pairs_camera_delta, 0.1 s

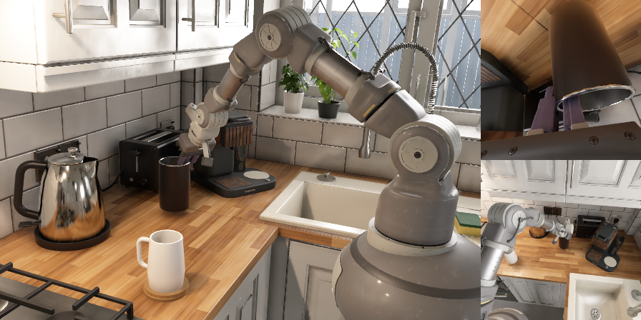R -163 10 1407, -40 58 72, -82 14 -56, 13. Camera 564, 4 -96 -28

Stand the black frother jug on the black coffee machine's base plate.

position x=+1 y=-23 z=-8 rotation rx=-0.1 ry=-0.1 rz=+0.4 grip=-13
